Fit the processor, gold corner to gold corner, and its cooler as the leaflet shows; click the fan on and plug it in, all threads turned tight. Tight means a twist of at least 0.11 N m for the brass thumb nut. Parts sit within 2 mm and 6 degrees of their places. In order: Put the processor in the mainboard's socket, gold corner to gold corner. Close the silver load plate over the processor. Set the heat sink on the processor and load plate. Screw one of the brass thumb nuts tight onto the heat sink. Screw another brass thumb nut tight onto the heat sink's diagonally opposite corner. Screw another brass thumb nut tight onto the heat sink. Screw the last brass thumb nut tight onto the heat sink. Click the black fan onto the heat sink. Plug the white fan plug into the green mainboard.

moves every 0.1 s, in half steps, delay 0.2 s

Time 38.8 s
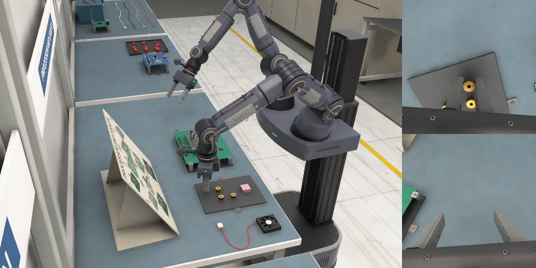C531 R469696658450577460437500578078e547594704 L505716526500600500509500600017e571619545

L507454565500404500500
L507460568501402498500
L508464573501398498500
L509468575500398500500
L508474573500400500500
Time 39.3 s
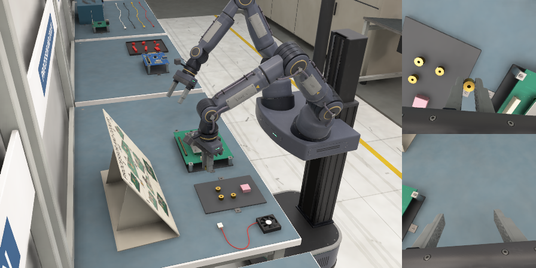C531 R469696658450577460437500578078e547594704 L507704539500600500436500577017e573608556

L508476576500398500500
L509480577500398500500
L509484577500400500500
L509492575500402500500
L508500573500406500500
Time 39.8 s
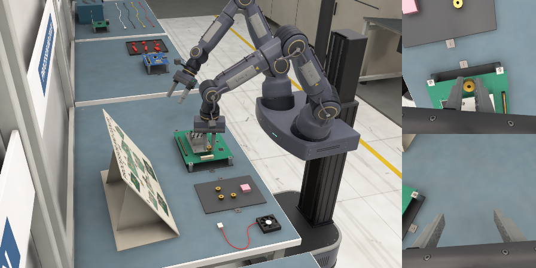C531 R469696658450577460437500578078e547594704 L508697560500600500400500491017e575599572

L507512559500420500500
L506522542502432501500e489502530
L504522522502456501500
L505518507500478500500
L503508500500492500500
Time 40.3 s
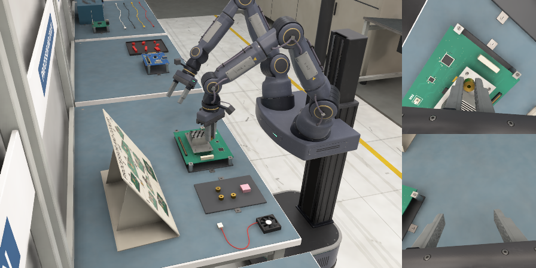C531 R469696658450577460437500578078e547594704 L510699577500600500437500422017e574596586

L501502498
hold
hold
L503506500
L503514500
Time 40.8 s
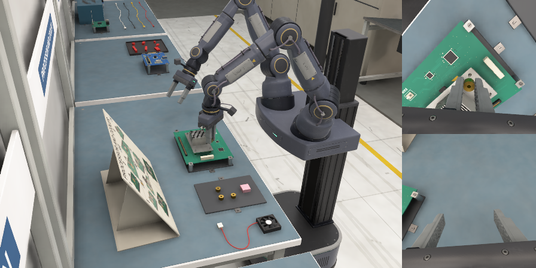C531 R469696658450577460437500578078e547594704 L510702578500600500446500416017e573597587

L501520498
L500522500
L501518498
L503514500
L503510500
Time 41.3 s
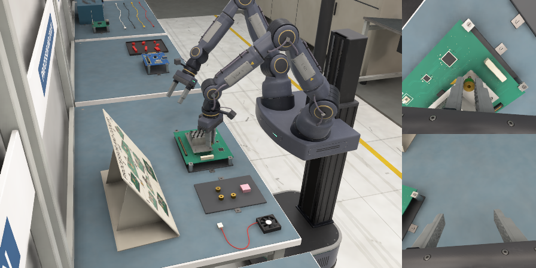C531 R469696658450577460437500578078e547594704 L510706578500600500445500416017e571599587

L503508500500508500500
L503502500500546500500
L503502500500588500500
L503502500500608500500
L503502500500612500500
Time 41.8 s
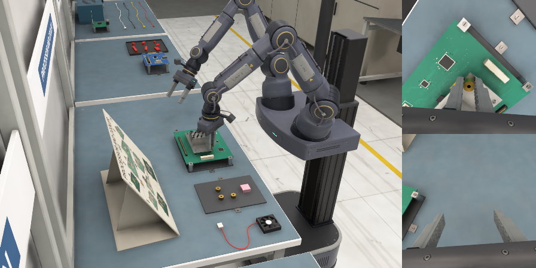C531 R469696658450577460437500578078e547594704 L510708578500600500434500425017e570599586

L503502500500612500500
L503502500500610500500
L503502500500610500500
L503502500500612500500
L503502500500614500500
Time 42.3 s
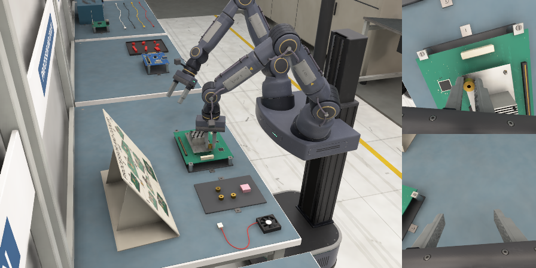C531 R469696658450577460437500578078e547594704 L510708578500600500402500518017e571601576

L503502500500612500500
L503502500500610500500
L503502500500614500500e500518460
L503502500500612500500
L503502500500612500500
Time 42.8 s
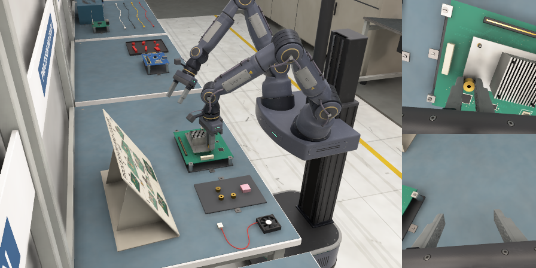C531 R469696658450577460437500578078e547594704 L510709578500600500466500594017e572603567

L503502500500610500500
L503502500500612500500
L503502500500612500500
L503502500500612500500
L503502500500614500500
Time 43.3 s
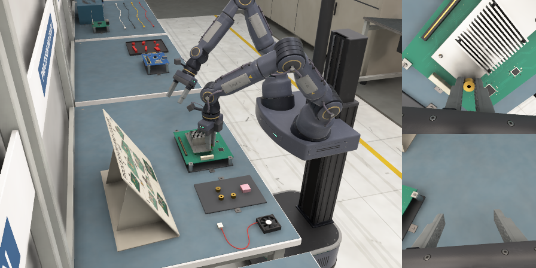C531 R469696658450577460437500578078e547594704 L510709578500600500565500576017e573607558

L503502500500612500500
L503502500500614500500
L503502500500614500500
L503502500500612500500e498530469
L503502500500612500500
